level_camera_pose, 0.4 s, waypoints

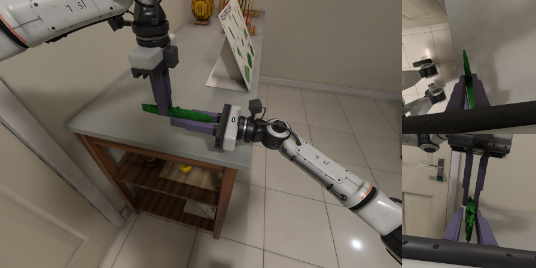R -65 317 373, -97 0 26, 26 0 97, 28. L -95 291 381, 0 100 0, 26 0 97, 17. Base. Head 10 46. Camera 406, 0 72 70, 100 0 0
R484579343403500526526500597028 L476573345500600500526500597017 B500500500 E500500

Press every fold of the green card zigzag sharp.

R494580340403501526526500597028 L476573345500600500526500597000
